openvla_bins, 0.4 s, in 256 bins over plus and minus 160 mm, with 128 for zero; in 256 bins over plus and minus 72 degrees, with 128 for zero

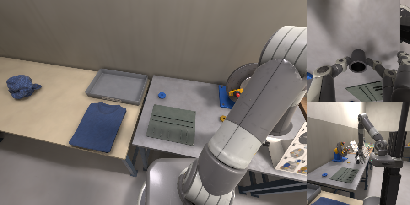R 457 217 820, -17 47 86, -62 63 -47, 41, tips 0 -35 176, 30 112 167, 0 30 178, -30 111 168. Base. Head 0 54. Camera 1694, 0 -59 -81

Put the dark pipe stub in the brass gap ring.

140 88 94 142 134 133 44 128 128 128 128 120 133 128 127 127 128 124 130 128 128 128 128 128
